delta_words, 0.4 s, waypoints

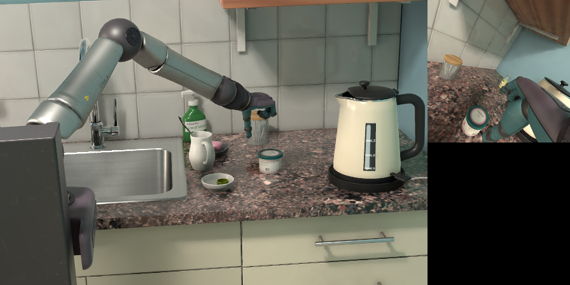R 119 570 1897, 22 90 37, 69 -41 60, 63, tips 15 -7 124, 15 97 126, 6 44 74, -10 40 66, -21 39 60. Camera 920, -1 31 95, 100 3 0

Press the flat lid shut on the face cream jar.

R right 12 down 25 away 16 tipaway 10 cw 22 tipleft 13t500500500i500504499m500500500r500500500l500500500
